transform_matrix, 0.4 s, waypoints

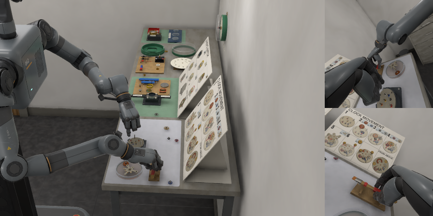R 603 -160 41, 31 19 -93, 95 -5 30, 8, tips 17 34 123, 25 59 124, 6 58 124, -13 40 58. L 493 -17 100, 12 -20 -97, -48 84 -23, 0, tips 23 -44 81, 24 -47 124, 6 -44 75, -13 -40 67. Base. Camera 684 -1330 1092, -3 84 -55, 100 5 1
right matrix: -0.012 0.952 0.306 0.603 0.981 -0.049 0.188 -0.160 0.194 0.302 -0.933 0.041; gripper: 0.008; thumb: 0.017 0.034 0.123; index: 0.025 0.059 0.124; middle: 0.006 0.058 0.124; ring: -0.013 0.040 0.058
left matrix: -0.867 -0.483 0.120 0.493 -0.498 0.843 -0.202 -0.017 -0.004 -0.235 -0.972 0.100; gripper: 0.000; thumb: 0.023 -0.044 0.081; index: 0.024 -0.047 0.124; middle: 0.006 -0.044 0.075; ring: -0.013 -0.040 0.067
base: 0.000 0.000 0.000

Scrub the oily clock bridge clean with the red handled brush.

right matrix: -0.139 0.942 0.304 0.554 0.989 0.146 0.002 -0.179 -0.043 0.301 -0.953 0.073; gripper: 0.000; thumb: 0.020 0.058 0.114; index: 0.024 0.046 0.119; middle: 0.006 0.048 0.119; ring: -0.013 0.041 0.058
left index: 0.023 -0.048 0.123; ring: -0.013 -0.040 0.068
